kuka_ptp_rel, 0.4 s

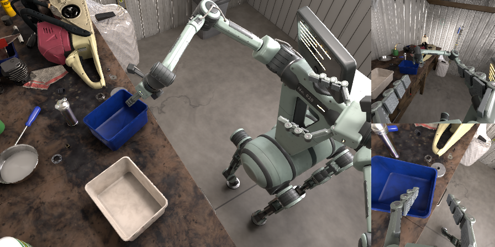R joints 125 38 -117 82 -96 101 105, 645 -350 121, 20 -54 -82, -94 -35 0, 76. L joints 83 44 -14 116 -67 75 34, 395 78 402, 26 -95 -18, -87 -31 39, 116. Torso joints 273. Camera 825 297 880, -29 -49 -82, -86 51 1

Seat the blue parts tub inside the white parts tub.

R: PTP_REL {A1 -1.03, A2 0.48, A3 -0.19, A4 0.65, A5 -0.43, A6 -0.85, A7 0.90}
R: GRIP(30.9)
